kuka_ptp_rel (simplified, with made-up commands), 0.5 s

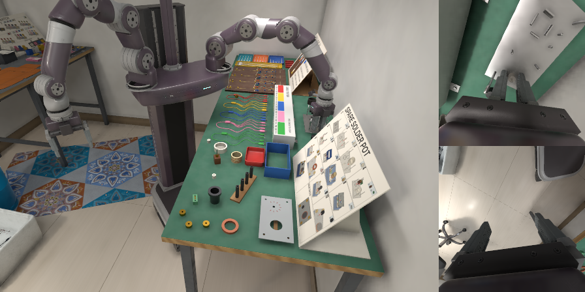R joints 60 13 38 96 0 33 -60, 238 -499 940, 0 0 -100, 0 100 0, 94. L joints 38 58 17 66 0 40 -59, 451 489 825, -1 -1 -100, 36 93 -1, 23. Torso joints 723. Base. Camera 1131 -452 1482, -70 42 -58, 51 86 0

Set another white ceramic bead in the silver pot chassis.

L: PTP_REL {A1 -0.14, A2 -8.07, A3 -0.99, A4 4.26, A5 0.00, A6 4.79, A7 0.14}
